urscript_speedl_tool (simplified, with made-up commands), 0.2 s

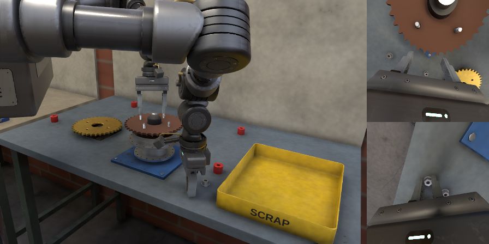R 34 456 679, 0 100 -1, -17 1 99, 19. L -97 346 983, 3 98 -20, -99 0 -15, 70. Base. Camera 471, 1 36 93, 100 -3 0

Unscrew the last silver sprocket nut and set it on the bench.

right: speedl(in_tool([0.000, 0.000, 0.000, 0.00, 0.00, 0.00]), a=5)
right: rq_move(185)
left: speedl(in_tool([0.000, 0.000, 0.000, 0.00, 0.00, 0.00]), a=5)
left: rq_move(93)
set_base([0.000, 0.000, 0.00])
